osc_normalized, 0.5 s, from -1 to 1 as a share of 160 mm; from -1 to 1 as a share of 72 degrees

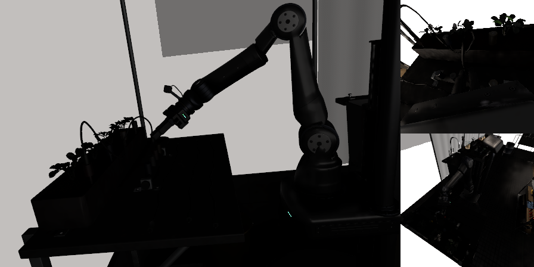R 582 -19 110, 76 37 -54, 43 -90 0, 11. Base. Camera 379 865 348, 6 -96 -27, -99 -3 -11

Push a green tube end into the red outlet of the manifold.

[0.002, -0.002, -0.165, -0.002, 0.009, 0.000, 1.00, 0.000, 0.000, 0.000]
